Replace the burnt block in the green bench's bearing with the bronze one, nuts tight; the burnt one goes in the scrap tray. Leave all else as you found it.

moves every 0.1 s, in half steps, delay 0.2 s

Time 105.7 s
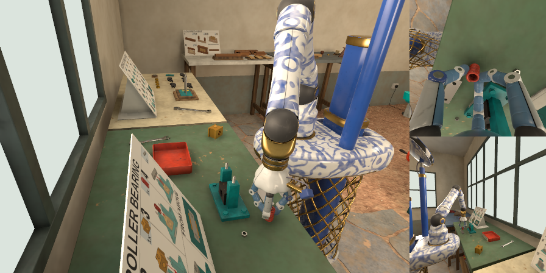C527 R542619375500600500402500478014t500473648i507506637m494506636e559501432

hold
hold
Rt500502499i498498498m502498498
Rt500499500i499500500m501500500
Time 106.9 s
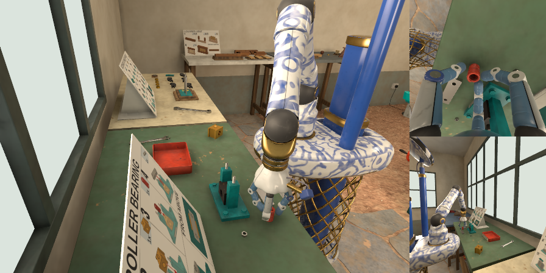C527 R542619375500600500402500478039t500457649i516511635m484511635e559501432

Rt500482498i521511510m480511510
Rt500492499m488506505
Rt500499499
R500498500t500502499
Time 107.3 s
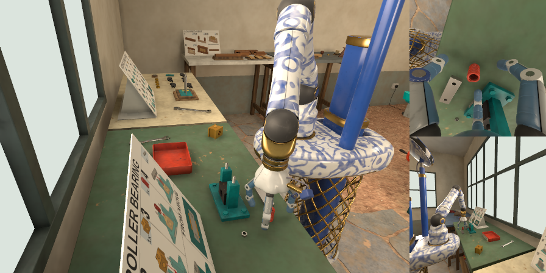C527 R542619375500600500402500478097t500431647i544525647m457525646e559501432

Rt500503500
Rt500504500
R500496502t500504500
R500490502t500504500
R500480500t500504500
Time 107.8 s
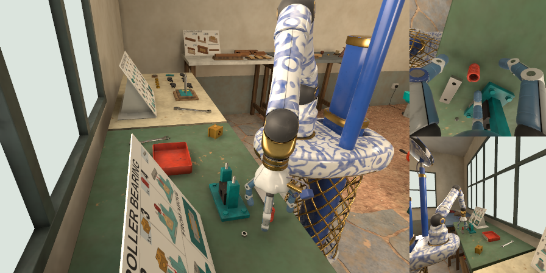C527 R542619375500600500402500478096t500435647i545526647m455526647e559501433

R500466500t500505500
R494448503t500505500
R487430508t500505500
R474420516t500504500
